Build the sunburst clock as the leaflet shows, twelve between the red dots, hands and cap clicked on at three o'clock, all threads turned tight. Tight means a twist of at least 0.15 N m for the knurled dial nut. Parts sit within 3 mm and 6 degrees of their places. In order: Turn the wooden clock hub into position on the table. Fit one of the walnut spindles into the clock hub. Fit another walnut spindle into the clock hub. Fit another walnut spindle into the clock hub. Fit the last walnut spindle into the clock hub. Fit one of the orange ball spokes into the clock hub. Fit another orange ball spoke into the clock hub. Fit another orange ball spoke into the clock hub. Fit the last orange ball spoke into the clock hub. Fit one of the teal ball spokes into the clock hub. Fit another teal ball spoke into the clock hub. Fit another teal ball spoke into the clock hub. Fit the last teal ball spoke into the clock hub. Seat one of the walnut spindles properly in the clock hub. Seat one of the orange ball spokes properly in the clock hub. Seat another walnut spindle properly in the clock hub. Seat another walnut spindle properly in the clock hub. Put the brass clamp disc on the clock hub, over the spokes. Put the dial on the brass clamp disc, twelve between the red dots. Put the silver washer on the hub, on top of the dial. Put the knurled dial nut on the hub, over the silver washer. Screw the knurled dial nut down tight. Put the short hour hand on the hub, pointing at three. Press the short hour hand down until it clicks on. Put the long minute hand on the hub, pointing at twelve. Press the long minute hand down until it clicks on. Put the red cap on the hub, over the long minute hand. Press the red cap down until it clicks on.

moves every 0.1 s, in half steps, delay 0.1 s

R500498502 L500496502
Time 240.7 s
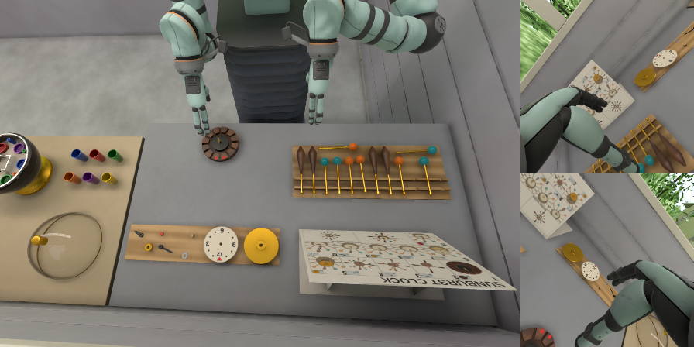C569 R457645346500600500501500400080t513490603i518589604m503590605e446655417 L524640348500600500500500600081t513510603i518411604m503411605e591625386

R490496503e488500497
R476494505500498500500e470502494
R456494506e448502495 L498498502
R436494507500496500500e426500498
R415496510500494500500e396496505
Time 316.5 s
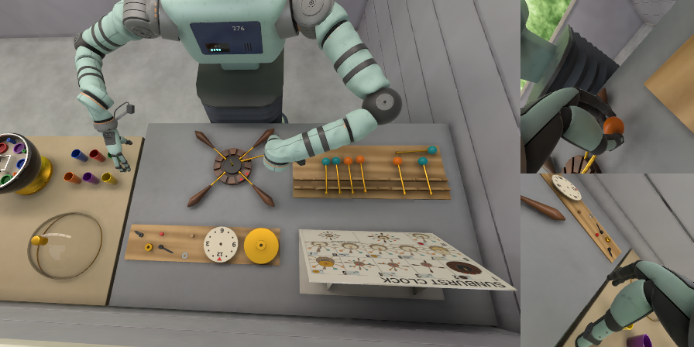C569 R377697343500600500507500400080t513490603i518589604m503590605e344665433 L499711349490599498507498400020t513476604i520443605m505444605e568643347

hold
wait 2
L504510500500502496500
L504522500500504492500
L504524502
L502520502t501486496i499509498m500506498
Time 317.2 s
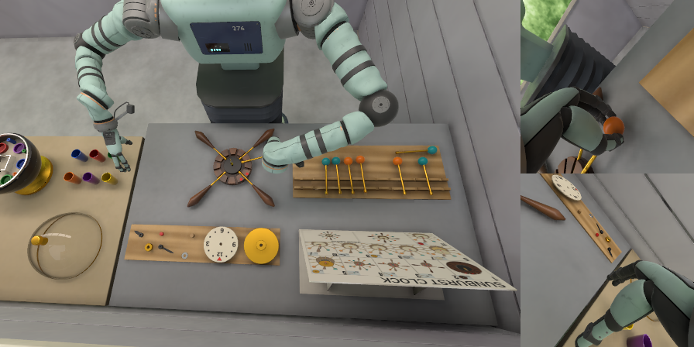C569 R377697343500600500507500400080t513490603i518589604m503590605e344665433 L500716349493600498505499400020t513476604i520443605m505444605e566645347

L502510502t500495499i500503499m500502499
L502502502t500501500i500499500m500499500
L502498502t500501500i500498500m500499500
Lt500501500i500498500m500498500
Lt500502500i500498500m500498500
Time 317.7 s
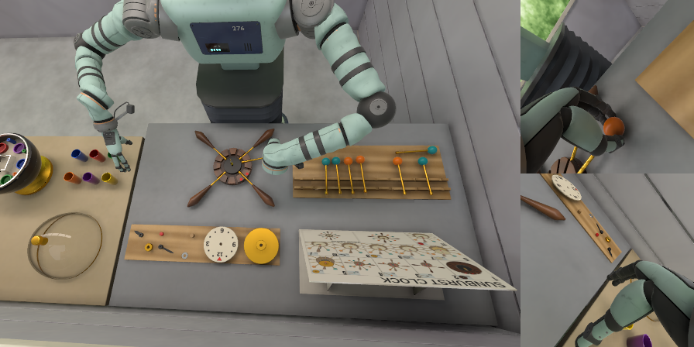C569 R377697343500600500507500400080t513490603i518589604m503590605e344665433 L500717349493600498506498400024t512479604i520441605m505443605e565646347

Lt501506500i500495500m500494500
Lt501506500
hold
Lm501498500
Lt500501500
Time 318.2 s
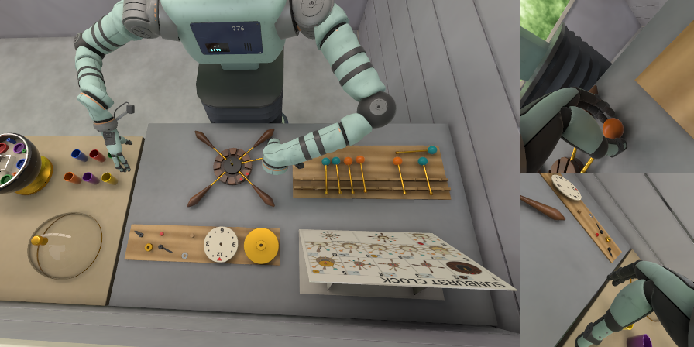C569 R377697343500600500507500400080t513490603i518589604m503590605e344665433 L500717349493600498506498400036t513485604i520436605m505436605e565646347

hold
hold
L502486502
L502470502
L508452500500502500500
L520444499500506500500
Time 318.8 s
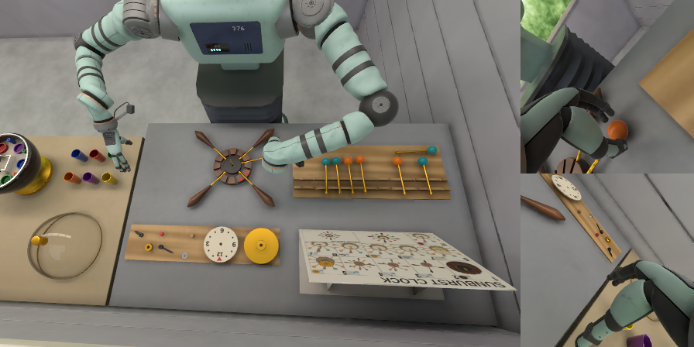C569 R377697343500600500507500400080t513490603i518589604m503590605e344665433 L501711349493600498505498400036t513485604i520436605m506436605e567642347

L558452495502518498500
L597464489502528496500
L619478486500534496500
L629490486500538496500
L631496487500540494500
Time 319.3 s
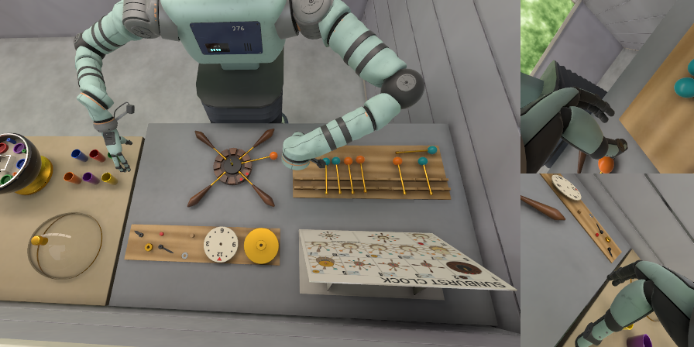C569 R377697343500600500507500400080t513490603i518589604m503590605e344665433 L526703346495600500479498402036t513485604i520436605m506436605e580632355

L629498486500540494500
L621498486500536494500
L613500488500534494500
L595502491498530494500
L576500494498524496500
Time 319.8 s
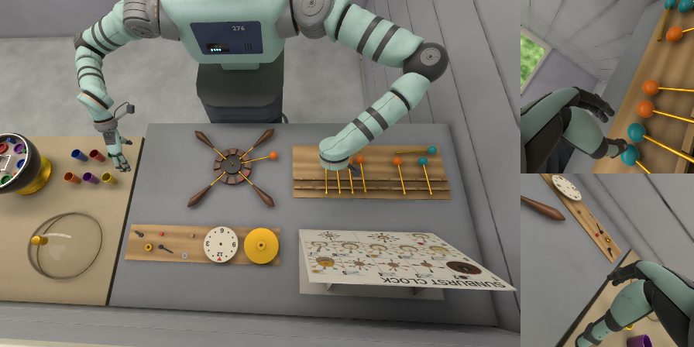C569 R377697343500600500507500400080t513490603i518589604m503590605e344665433 L557704343498600500449500414036t513485604i520436605m506436605e591627367

L554502495500516496500
L534502498500510498500
L516500501
hold
hold
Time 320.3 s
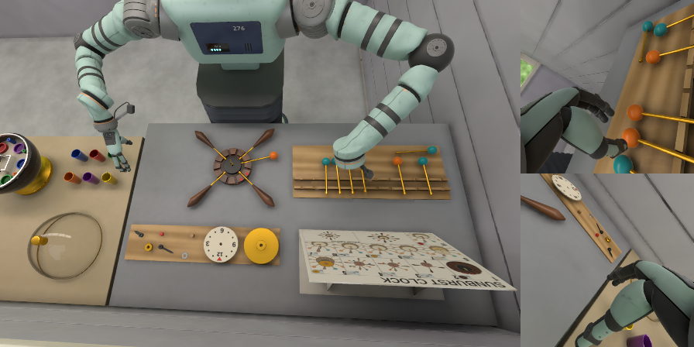C569 R377697343500600500507500400080t513490603i518589604m503590605e344665432 L565704342500600501442500419036t513485604i520436605m506436605e593627370

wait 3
L500498500
hold
L500498502
hold
hold
L496514502498498500500e494508492
L494532500498496498500e491516486
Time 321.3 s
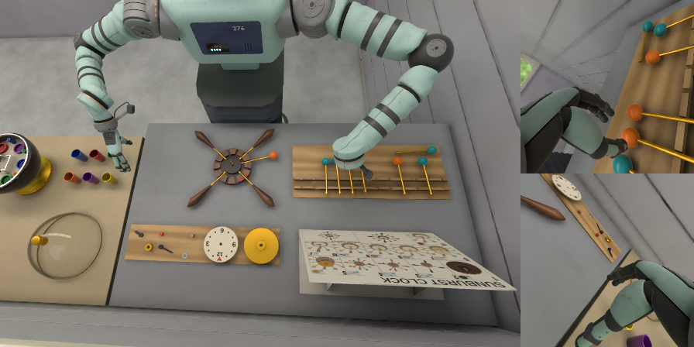C569 R377697343500600500507500400080t513490603i518589604m503590605e344665432 L565705342500600500442500419036t513485604i520436605m506436605e593627370

L496536500
L498532502500498500500
L500528502
L500522502
L500512502
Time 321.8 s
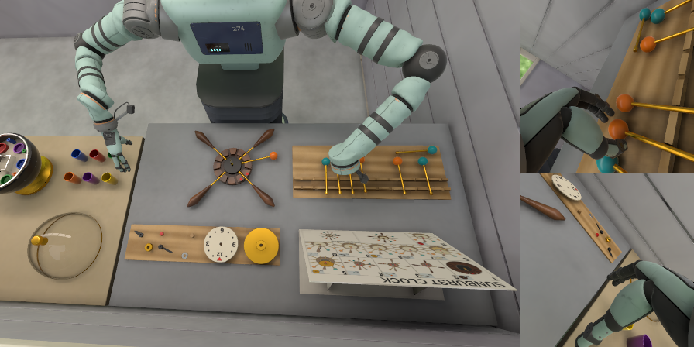C569 R377697343500600500507500400080t513490603i518589604m503590605e344665432 L564714341501600500444500417036t513485604i520436605m506436605e591633367

L500502502
hold
Lt500497500i500503500m500502500
Lt500495500i500508500m500508500
Lm500510500
Lt500496500m500504500
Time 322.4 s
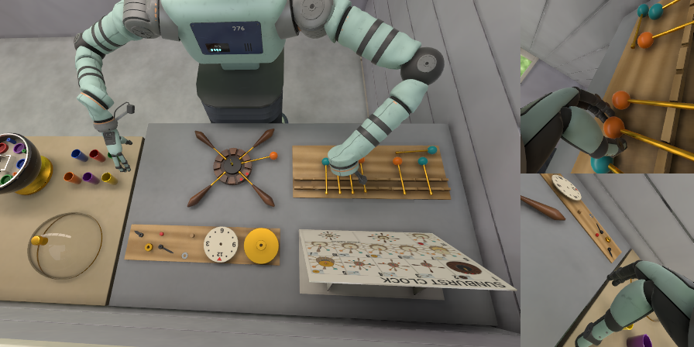C569 R377697343500600500507500400080t513490603i518589604m503590605e344665432 L564716342500600500444500417029t513482604i520441605m506440605e591633367

Lt500497500i499500500m500499500
Lt500498500i499502500m500502500
Lt500491498i499506499m499506498
Lt501484496i499510498m499510497
Lt502481494i499511497m499510496
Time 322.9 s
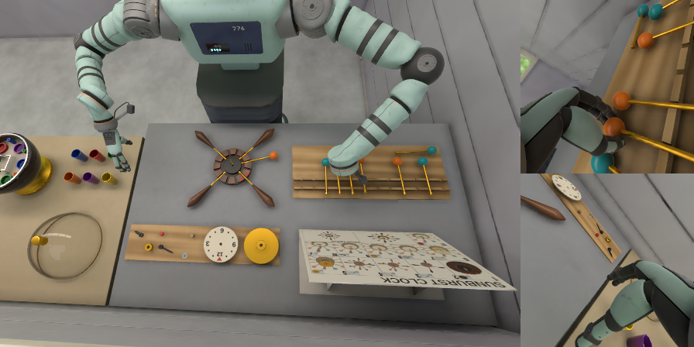C569 R377697343500600500507500400080t513490603i518589604m503590605e344665432 L564716342500600500443500417022t513479604i520444605m505444605e591633367

Lt502480494i499511497m500510497
hold
Lm500510497
hold
L500496502
L500486502
L500474502
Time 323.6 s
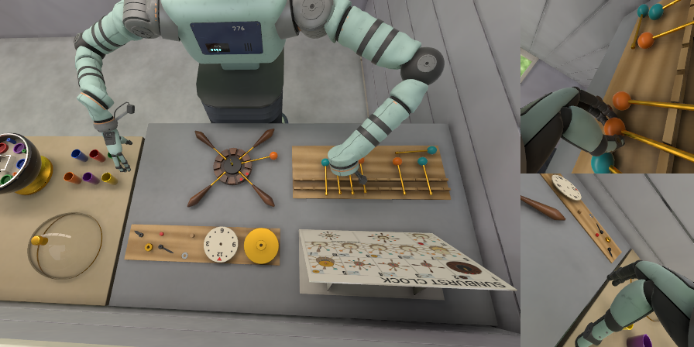C569 R377697343500600500507500400080t513490603i518589604m503590605e344665432 L564715342500600500443500418021t513479604i521445605m505445605e591633367

L500460502
L494448502500498500500
L472438499500488500500
L444434497500478500500
L414444494500468500500
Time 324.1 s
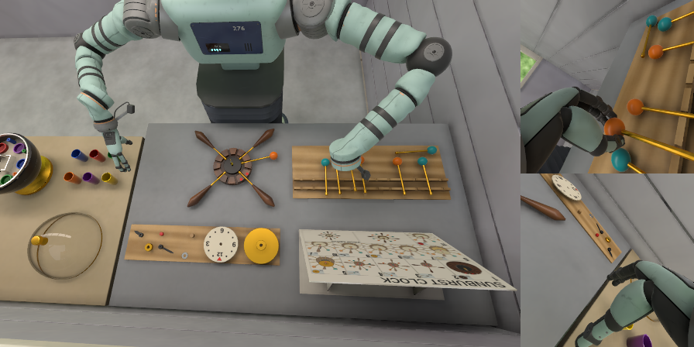C569 R377697343500600500507500400080t513490603i518589604m503590605e344665432 L560702341501600499449500414021t513479604i521445605m505445605e591625366

L392460493500460502500
L382476492500456502500
L380484494500454500500
L380490494500454502500
L378494494500454502500
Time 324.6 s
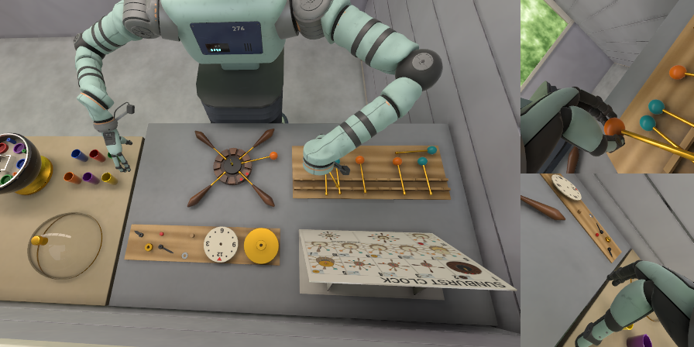C569 R377697343500600500507500400080t513490603i518589604m503590605e344665432 L533695339501600499481499402021t513479604i521445605m505445605e580624355

L378496492500454502500
L378498492500454502500e436516459
L378500492500454502500e436514463
L378498492498454502500
L378498492498454502500
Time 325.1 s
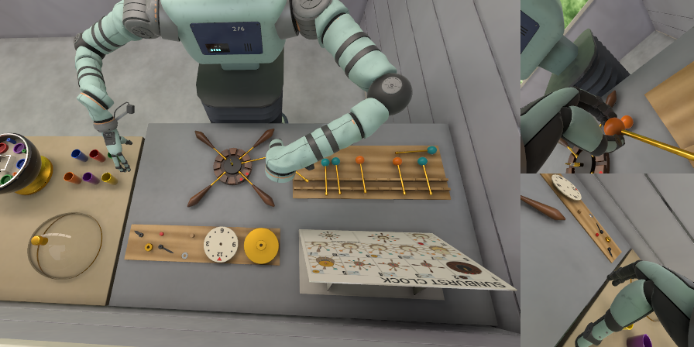C569 R377697343500600500507500400080t513490603i518589604m503590605e344665432 L497694336502600500527499404021t513479604i521445605m505445605e560629341

L380498492498454502500
L378498494498454504500e427512478
L378498494498454504500e427508482
L380502492498454502500e423508486
L380506492498452502500e418508490
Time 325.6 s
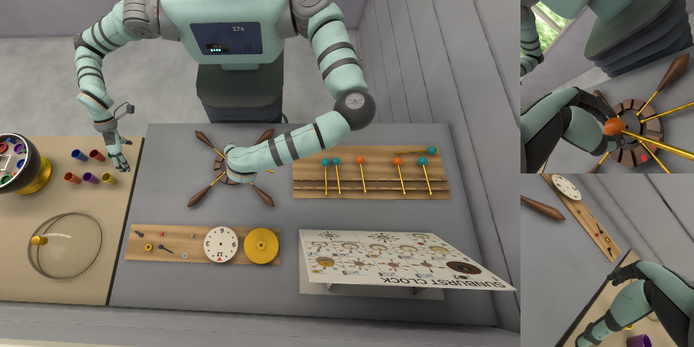C569 R377697343500600500507500400080t513490603i518589604m503590605e344665433 L464694333502600500565498424021t513479604i521445605m505445605e540631335

L380514492498454502500e414510496
L384522492498456504500e412512502
L396532493498460504500
L412540496498466502500
L438548497498474502500
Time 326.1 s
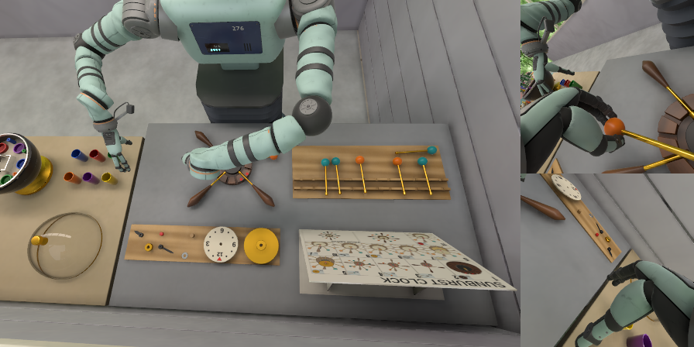C569 R377697343500600500507500400080t513490603i518589604m503590605e344664433 L433701331503600501589498455021t513479604i521445605m505445605e516635336

L462548498498484502500
L480538499498492502500
L494528502498496502500
L500514502
hold
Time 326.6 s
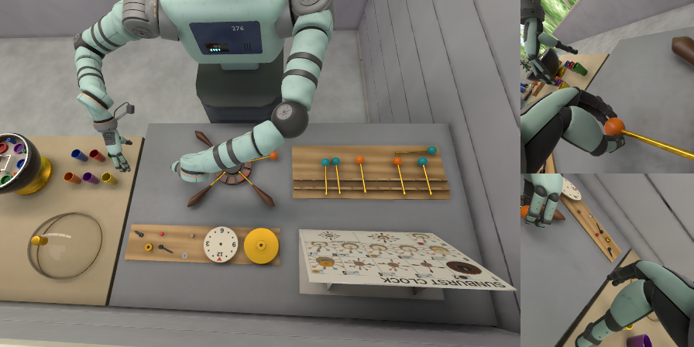C569 R377697343500600500507500400080t513490603i518589604m503590605e344664432 L425711330502600501594498465021t513479604i521445605m505445605e511641338

hold
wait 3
L504496502
hold
hold
hold
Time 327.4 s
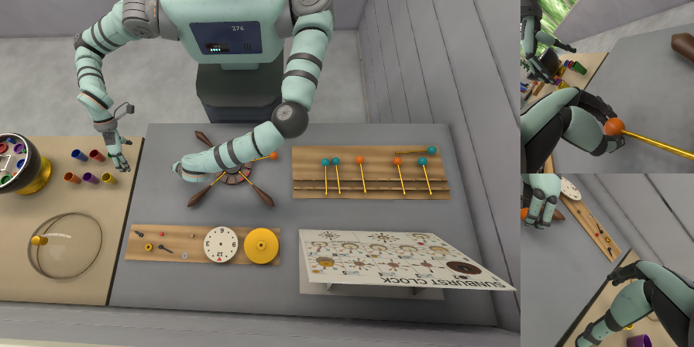C569 R377697343500600500507500400080t513490603i518589604m503590605e344664433 L425711330502600500594499465021t513479604i521445605m505445605e511641338

L502508504500502502500
L500520506498504504500
L500522506
L502518504t502485496i498508498m500507497
L502510502500500500500t501495499i499503499m500503499
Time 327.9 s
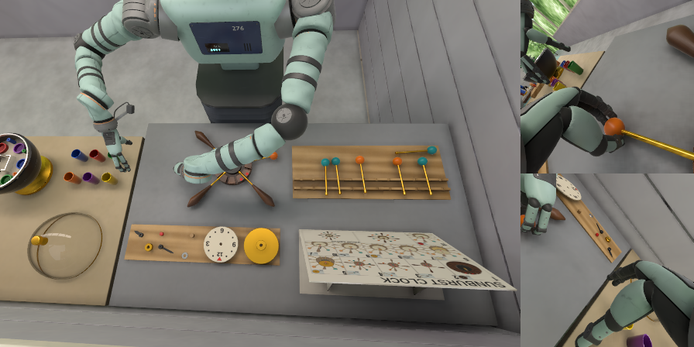C569 R377697343500600500507500400080t513490603i518589604m503590605e344664433 L425716331500600500593500463022t513479604i521445605m505445605e510645340

Lt500501500i500499500m500499500
Lt500501500
Lt500501500i500498500m500498500
Lt500502500i500498500m500497500
Lt500505500i500493500m500493500
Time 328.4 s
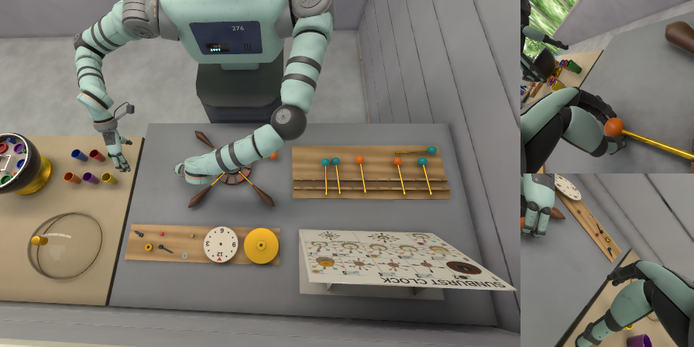C569 R377697343500600500507500400080t513490603i518589604m503590605e344664433 L425717331500600500593500463027t513482604i521442606m505442605e510646340

Lt500505500
Lt500503500
hold
hold
Li499500500
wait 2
L502484502e498486496
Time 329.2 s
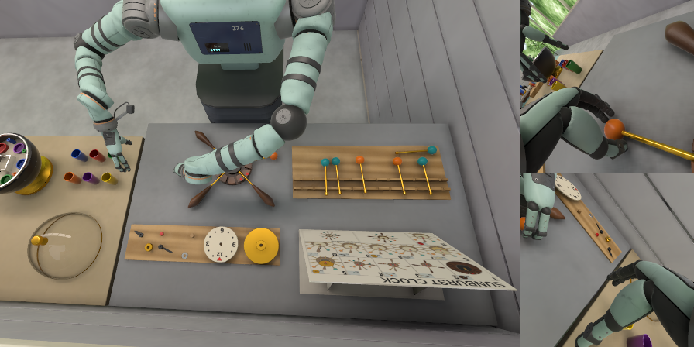C569 R377697343500600500507500400080t513490603i518589604m503590605e344664433 L425717331500600500593500463037t513486604i520436606m505436605e510646340

L504470502
L508456502500504500500
L520446503500510500500
L558454505500526500500
L598468509500546500500e573494488
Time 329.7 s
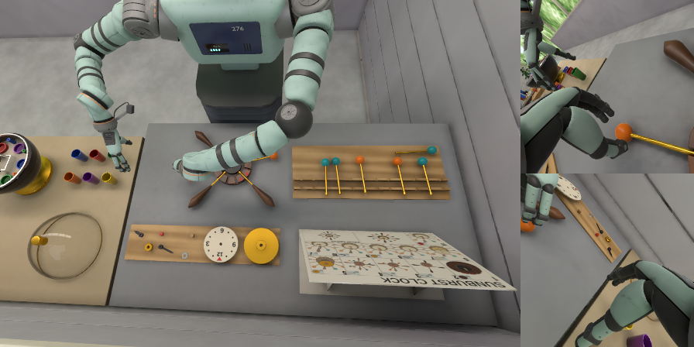C569 R376697343500600500507500400080t513490603i518589604m503590605e344665432 L431707331500600499589499454037t513486604i520436606m505436605e517639337

L622478510502556500500e583500492
L630486511502560500500e580502498
L630492513502562498500e574502502
L630494513500564498500e568498503
L632498513502564498500e564494507
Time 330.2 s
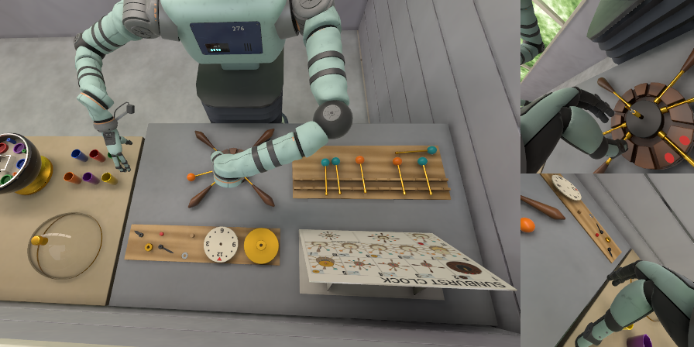C569 R377697343500600500507500400080t513490603i518589604m503590605e344665433 L465703334499600499551499414037t513486604i519436606m505436605e540638336

L632500511502564498500e562488511
L632498511500564498500i501500500
L632500513500564498500
L632500511502562498500
L632500511502562496500
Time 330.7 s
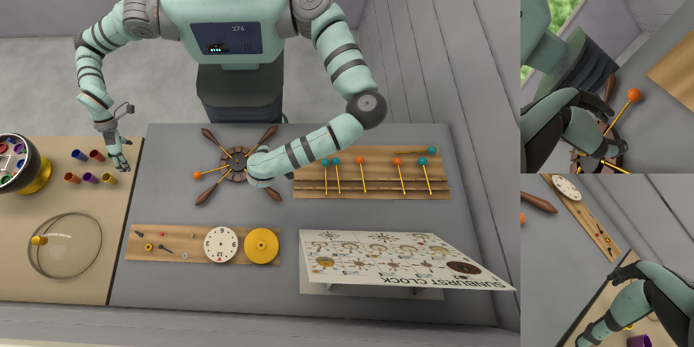C569 R377697343500600500507500400080t513490603i518589604m503590605e344665433 L500703337498600499494499400037t513486604i520436606m505436605e558634341

L632498513500564496500
L632498513500564498500
L632500511500562498500
L632500511500562498500
L630500513500562498500
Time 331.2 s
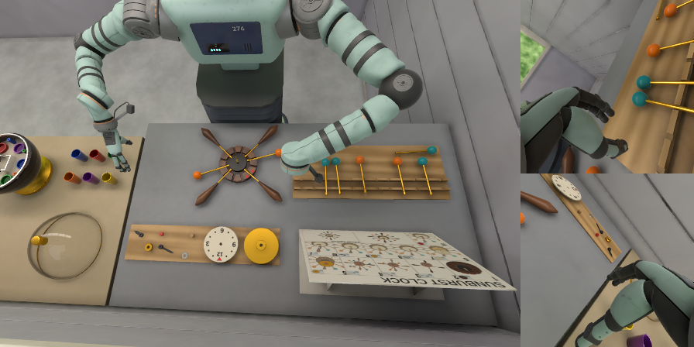C569 R377697343500600500507500400080t513490603i518589604m503590605e344665433 L536703339498600499440499420037t513486604i520436606m505436605e578630353

L630500513500562496500
L624500510500560496500
L614500510500556498500
L596500509500546498500
L578500508500536498500
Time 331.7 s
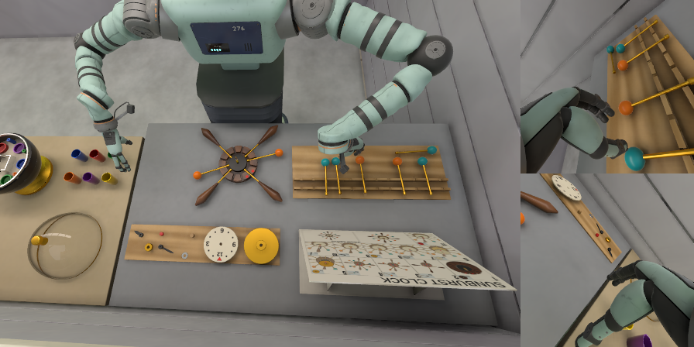C569 R377697343500600500507500400080t513490603i518589604m503590605e344665433 L567704342499600500408499461037t513486604i520436606m505436605e595627374

L556500507500526498500
L536500504500518498500
L516498501
hold
L500498502
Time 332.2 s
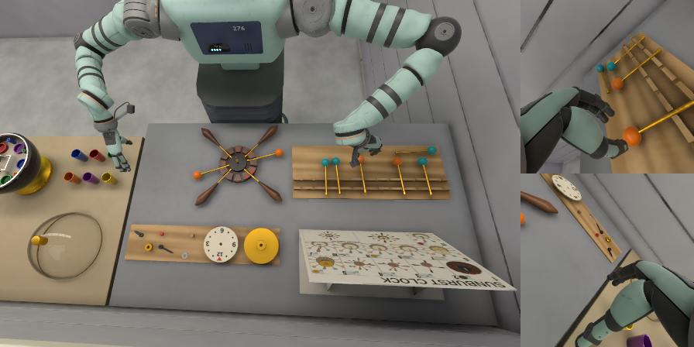C569 R377697343500600500507500400080t513490603i518589604m503590605e344665432 L575704343500600501403500475037t513486604i520436606m505436605e599625381

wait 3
L498498502
hold
hold
L500498502
hold
hold
L500514500498500500500
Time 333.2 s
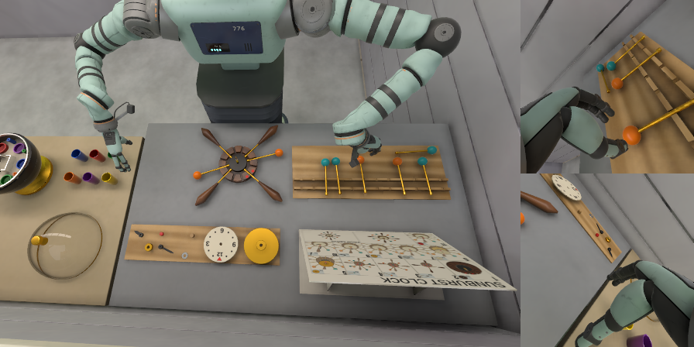C569 R377697343500600500507500400080t513490603i518589604m503590605e344665432 L575705343500600501403500475037t513486604i520436606m505436605e599625381

L498532500
L498536500
L500532502
L500528502
L500522502e496510492
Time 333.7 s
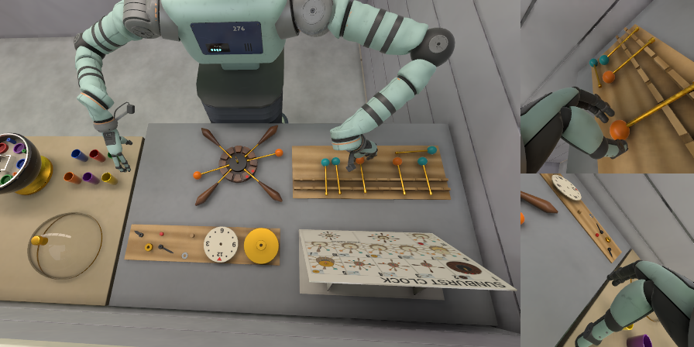C569 R377697343500600500507500400080t513490603i518589604m503590605e344665432 L575714342500600500403500475037t513486604i520436606m505436605e598631378

L500512502
hold
hold
Lt500497500i500504500m500503500
Lt500491500i500506500m500505500
Lt500490500i500506500m500505500
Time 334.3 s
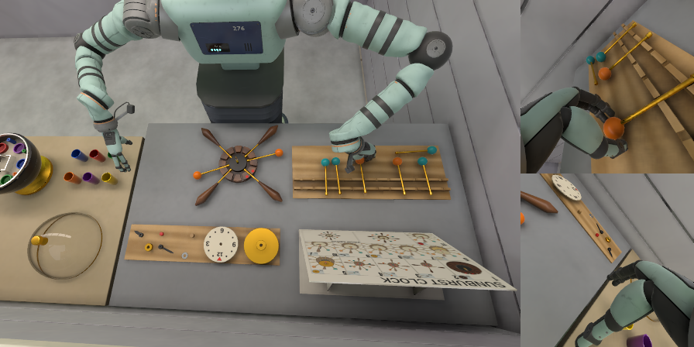C569 R377697343500600500507500400080t513490603i518589604m503590605e344665432 L575716342500600500403500475032t513483605i520439606m505438605e597632378

Lt500495500i500506500m500505500
Lt500496500i500505500m500506500
Lt500497499i499503499m500502499
Lt501489497i499505498m500504498
Lt502481494i499508497m500507496
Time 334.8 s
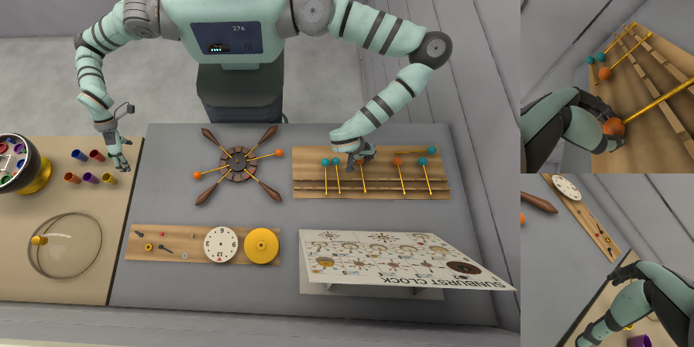C569 R377697343500600500507500400080t513490603i518589604m503590605e344665432 L575716342500600500403500475022t513478604i520444605m505443605e597632378

Lt502480493i499509497m499508496
Li499510497m499509497
hold
hold
L500486502
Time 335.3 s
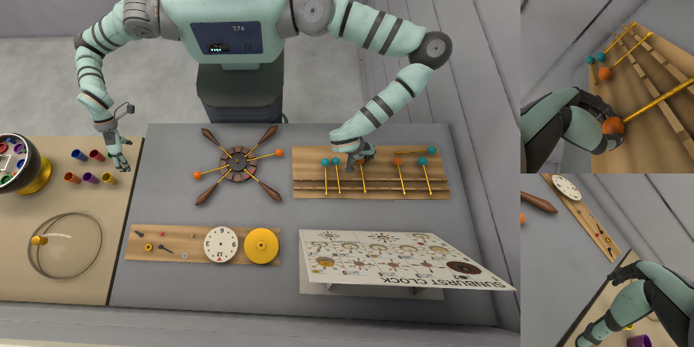C569 R377697343500600500507500400080t513490603i518589604m503590605e344665432 L575716342500600500403500475020t513476604i521444605m505443605e597632378

L498472502
L496462504
L486458505500498500500
L453466514500496500500
L419478524500496500500
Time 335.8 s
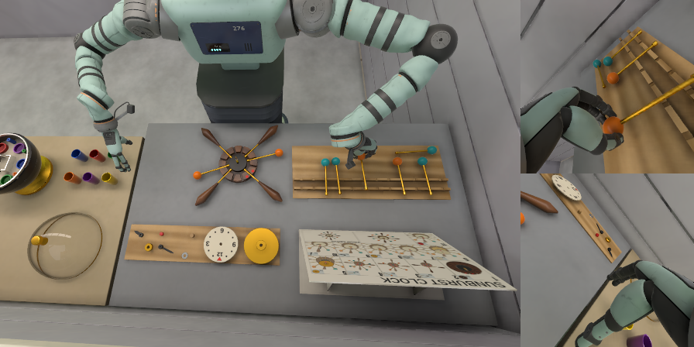C569 R377697343500600500507500400080t513490603i518589604m503590605e344665432 L570707344500600499404500473020t513476604i521444605m505443605e597628377

L396488531500494500500
L384492534500492502500
L380494536500492502500
L380494538500494500500
L380496538500494500500
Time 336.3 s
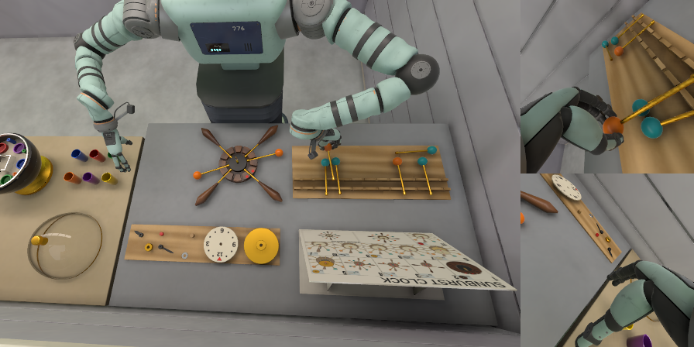C569 R377697343500600500507500400080t513490603i518589604m503590605e344665432 L539705353500600498405500468020t513476604i521444605m505443605e581633356

L380498538502492500500
L382498538502492502500
L380498538500492502500
L380498536500492502500
L380498536500492502500
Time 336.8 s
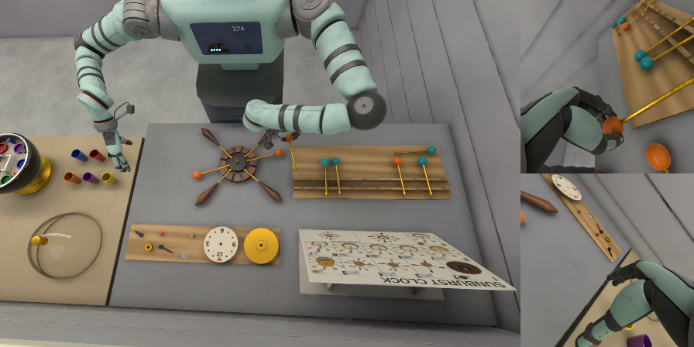C569 R377697343500600500507500400080t513490603i518589604m503590605e344665432 L506705362501600498408500462020t513476604i521444605m505443605e547637338

L380498538500492502500e375520486
L380498538500494502500e378522498
L380500538500494504500
L382502538500492504500
L390506534500492502500t501482494i497511497m501509497
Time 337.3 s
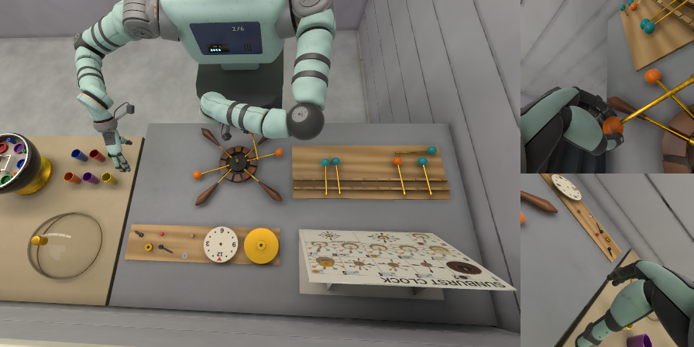C569 R377697343500600500507500400080t513490603i518589604m503590605e344665432 L474706371501600498410500456020t513476604i521444605m505443605e513640337

L400508533502494502500
L417512526500496504500
L435516521500496504500
L459516514
L478516509
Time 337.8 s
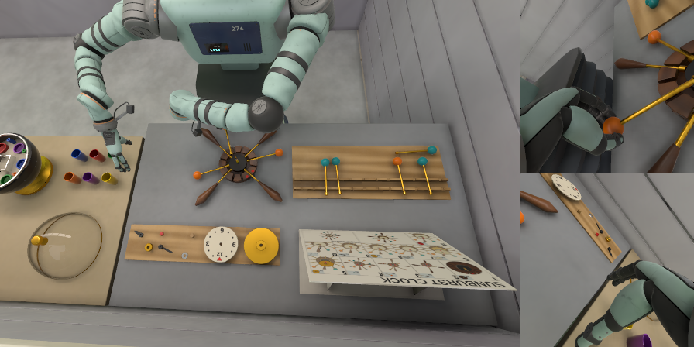C569 R377697343500600500507500400080t513490603i518589604m503590605e344665432 L453710377501600499412500452020t513476604i520444605m506443605e495644345

hold
hold
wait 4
L502498500
hold
hold
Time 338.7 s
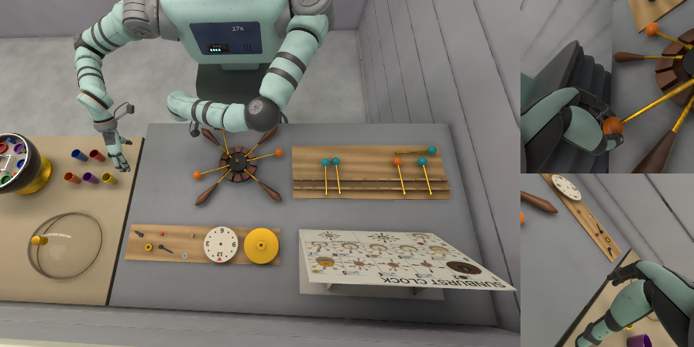C569 R377697343500600500507500400080t513490603i518589604m503590605e344665432 L452711378500600499412499452020t513476604i520444605m506443605e494646346

hold
L514504509500496500500
L523510513
L523514511500496500500
L520516509
L512516507
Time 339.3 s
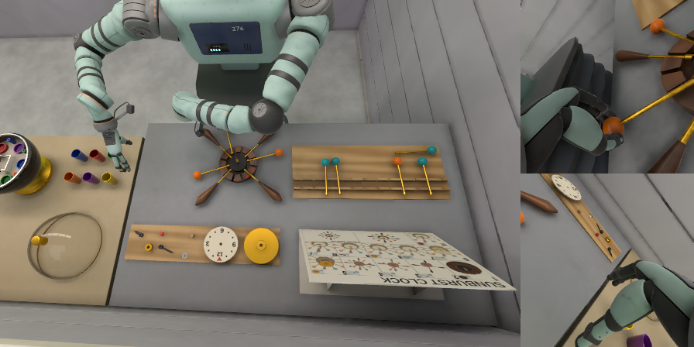C569 R377697343500600500507500400080t513490603i518589604m503590605e344665432 L456714380500600499413500450020t513476604i520444605m506443605e498649345

L504516504t501486496i499508498m500507498
L500510502t500495499i500503499m500502499
Lt500501500i500499500m500499500
Lt500501500
Lt500502500i499498500m500498500
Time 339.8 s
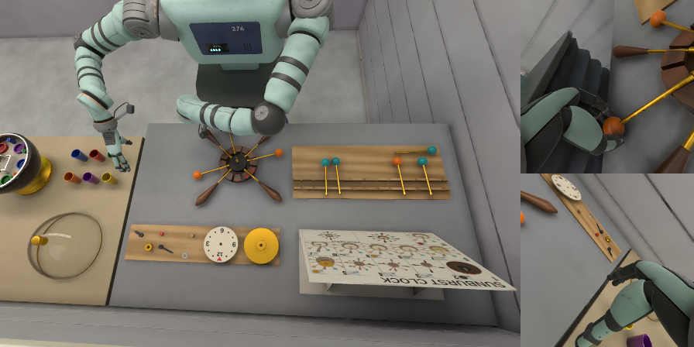C569 R377697343500600500507500400080t513490603i518589604m503590605e344665432 L457717380500600499414500450023t513478604i520442605m506442605e498651346

Lt500502500i500498500m500498500
Lt500506500i500494500m500494500
Lt500506500m500495500
Lm500497500
Li500499500
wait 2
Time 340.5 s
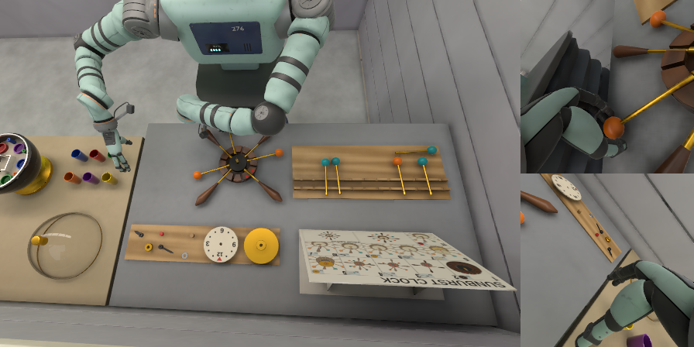C569 R377697343500600500507500400080t513490603i518589604m503590605e344665432 L457717380500600499414500450036t512485604i520436605m506436605e498651346

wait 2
L502496500500504502500t500497500i500503500m500503500
Lt500495500i500508500m500508500
Li500505500m500505500
Lt500496500i500505500m500505500
Lt500496500i500505500m500505500
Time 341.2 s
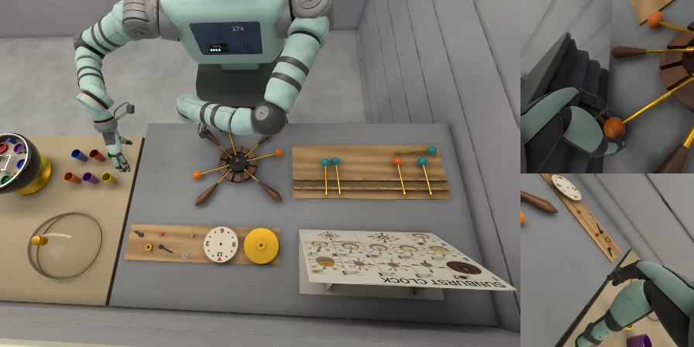C569 R377697343500600500507500400080t513490603i518589604m503590605e344665432 L457717380500600499413499451026t513480604i520442605m506442605e498651346

hold
Li500502499m500501499
Lt501489497i499504498m499504498
Lt502481494i499507497m499507496
Lt502480494i499508498m499508497
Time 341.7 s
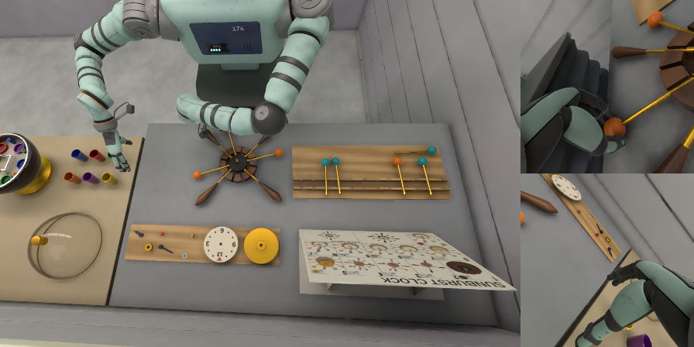C569 R377697343500600500507500400080t513490603i518589604m503590605e344665432 L457717380500600499413499451021t513478604i520444605m505444605e498651346

Li499510497m500510496
Lm500509497
hold
hold
L502488502
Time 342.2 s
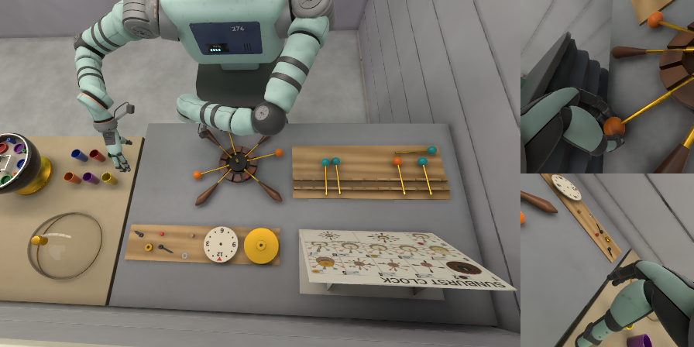C569 R377697343500600500507500400080t513490603i518589604m503590605e344665432 L457717380500600499413499451020t513477604i521445605m505445605e498651346

L502478502
L502472502502500500500
L502472502504500500500
L502482502508500500500
L502492502510500501500
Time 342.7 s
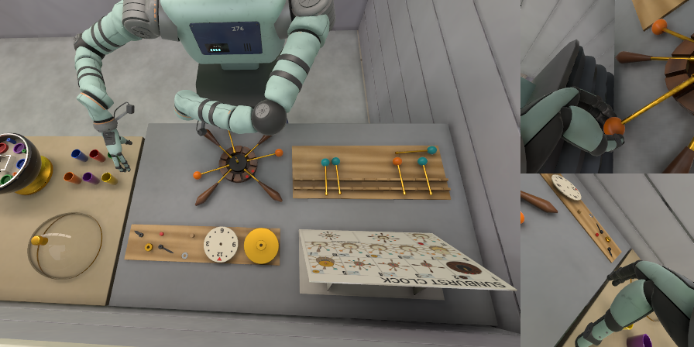C569 R377697343500600500507500400080t513490603i518589604m503590605e344665432 L457712380499600502413500451020t513477604i521445605m505445605e498647344

hold
hold
L500510500496500500500
L500520500494500500500
L502522500
